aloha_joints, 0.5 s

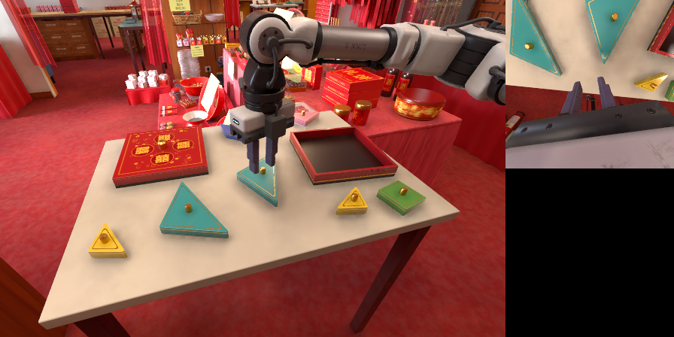R joints 12 95 -82 107 -82 96 -112, 593 322 151, -1 0 -100, 47 -88 -1, 30. Torso joints 614. Base. Camera 200 389 441, 79 -10 -61, -13 -99 -1
[0.203, 1.663, -1.434, 1.866, -1.434, 1.672, -1.959, 0.27, 0.614, 0.000, 0.000, 0.000]

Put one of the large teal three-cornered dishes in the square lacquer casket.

[0.237, 1.618, -1.497, 1.614, -1.517, 1.643, -2.388, 0.27, 0.614, 0.000, 0.000, 0.000]
